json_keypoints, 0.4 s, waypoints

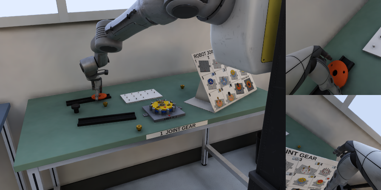R 559 -358 354, 0 0 -100, 100 0 0, 104, tips 9 -10 133, 25 112 135, 7 113 135, -11 113 131. L 824 373 24, 0 0 -100, -95 31 0, 73, tips 9 10 133, 17 -112 134, 7 -47 80, -11 -43 71. Base. Camera -458 552 514, 88 -30 -37, -35 -94 -5
{"right": {"points": [559.6, -358.4, 473.6, 497.5, -358.5, 353.8, 621.2, -358.4, 353.5], "thumb": [8.8, -10.0, 133.1], "index": [24.9, 112.3, 134.9], "middle": [6.5, 112.7, 135.3], "ring": [-11.4, 113.1, 131.3]}, "left": {"points": [823.5, 373.2, 144.4, 779.2, 387.9, 24.4, 867.9, 359.0, 24.3], "thumb": [8.8, 10.0, 133.1], "index": [16.6, -112.0, 134.4], "middle": [7.2, -47.1, 79.9], "ring": [-10.6, -43.4, 71.1]}, "base": [0.0, 0.0, 0.000]}

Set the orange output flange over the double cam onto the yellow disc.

{"right": {"points": [559.8, -358.2, 473.5, 497.8, -358.2, 353.6, 621.5, -358.3, 353.5], "thumb": [8.8, -9.9, 133.1], "index": [24.9, 112.2, 134.9], "ring": [-11.4, 113.1, 131.4]}, "left": {"points": [823.1, 373.6, 141.3, 779.1, 387.5, 21.1, 868.1, 359.4, 21.6], "thumb": [8.8, 8.9, 133.6], "index": [16.1, -110.0, 135.0], "middle": [7.2, -47.1, 80.0], "ring": [-10.6, -43.4, 71.2]}, "base": [0.1, 0.3, 0.000]}
